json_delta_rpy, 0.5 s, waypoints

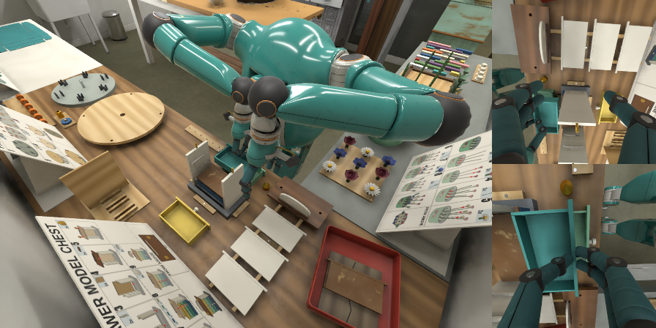R 319 62 100, 0 1 -100, -100 -2 0, 1, tips 0 -9 145, 12 9 146, -12 9 146. L 438 224 207, 0 1 -100, 100 2 0, 91, tips 0 55 145, 12 -54 147, -12 -54 147. Base. Camera 728 418 668, -50 -42 -76, -66 75 1

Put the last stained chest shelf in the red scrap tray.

{"right": {"position": {"x": 10.8, "y": -136.4, "z": 9.0}, "rotation": {"roll": -0.2, "pitch": 0.5, "yaw": -0.5}, "grip": 0.00, "thumb": {"thumb_x": 0.0, "thumb_y": 14.3, "thumb_z": -7.4}, "index": {"index_x": 0.0, "index_y": -11.5, "index_z": -4.7}, "middle": {"middle_x": 0.0, "middle_y": -10.7, "middle_z": -4.6}}, "left": {"position": {"x": 4.9, "y": -153.1, "z": -5.4}, "rotation": {"roll": -0.1, "pitch": 0.2, "yaw": -0.6}, "grip": 0.74, "thumb": {"thumb_x": 0.0, "thumb_y": 0.6, "thumb_z": 0.0}, "index": {"index_x": 0.0, "index_y": -0.3, "index_z": 0.0}, "middle": {"middle_x": 0.0, "middle_y": -0.3, "middle_z": 0.0}}}
